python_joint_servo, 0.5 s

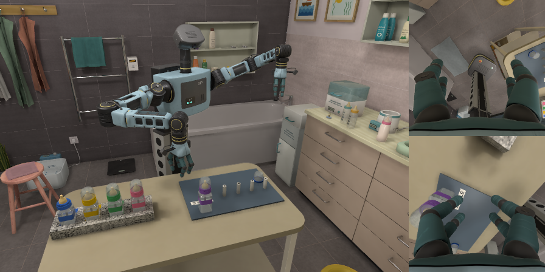R joints 58 84 -60 119 -94 90 38, 392 -362 167, -1 -1 -100, -100 7 1, 47, tips 19 -31 131, 19 32 131, -19 32 131, -19 -31 131. L joints 130 70 -106 99 -73 110 -29, 428 364 369, 0 0 -100, 52 -86 0, 112, tips 19 66 131, 19 -66 131, -19 -66 131, -19 66 131. Torso joints 720. Base. Camera 1104 -968 757, -62 66 -42, 73 69 0
right.servo_j([1.004, 1.465, -1.044, 2.069, -1.643, 1.573, 0.661])
right.gripper.move(0.047)
right.move_thumb(0.019, -0.031, 0.131)
right.move_index(0.019, 0.032, 0.131)
right.move_middle(-0.019, 0.032, 0.131)
right.move_ring(-0.019, -0.031, 0.131)
left.servo_j([2.268, 1.217, -1.841, 1.727, -1.273, 1.914, -0.500])
left.gripper.move(0.112)
left.move_thumb(0.019, 0.066, 0.131)
left.move_index(0.019, -0.066, 0.131)
left.move_middle(-0.019, -0.066, 0.131)
left.move_ring(-0.019, 0.066, 0.131)
torso.move(0.720)
base.move(0.000, 0.000, 0.000)

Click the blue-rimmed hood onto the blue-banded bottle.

right.servo_j([1.123, 0.854, -1.200, 1.831, -1.848, 1.666, 0.795])
right.move_thumb(0.018, -0.032, 0.131)
right.move_middle(-0.019, 0.031, 0.131)
left.servo_j([2.269, 1.220, -1.841, 1.729, -1.272, 1.914, -0.500])
